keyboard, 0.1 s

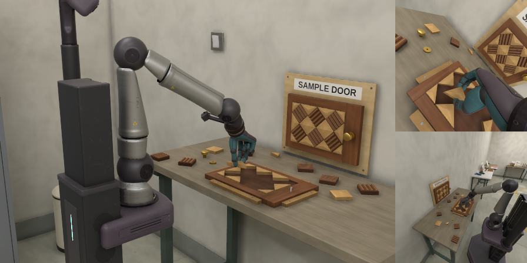R 143 505 1495, 0 100 0, 53 0 85, 28, tips 15 26 124, 24 68 125, 6 68 125, -10 42 56, -22 42 51. Base. Camera 1377, 0 26 97, 100 0 0

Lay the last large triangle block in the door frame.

> d6 f3 s17 e3 x15
